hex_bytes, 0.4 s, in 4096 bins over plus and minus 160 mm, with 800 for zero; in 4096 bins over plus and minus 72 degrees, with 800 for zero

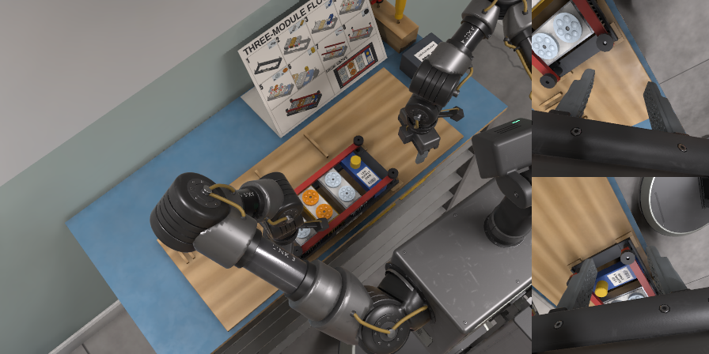R 254 1325 705, 0 100 0, 39 0 -92, 60. L -66 1326 449, 0 100 0, -11 0 -99, 60. Base. Camera 1499, -8 90 43, 100 9 0

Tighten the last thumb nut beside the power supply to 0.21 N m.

8197FA7EC80080080073B7FA80780280080080074E800800800
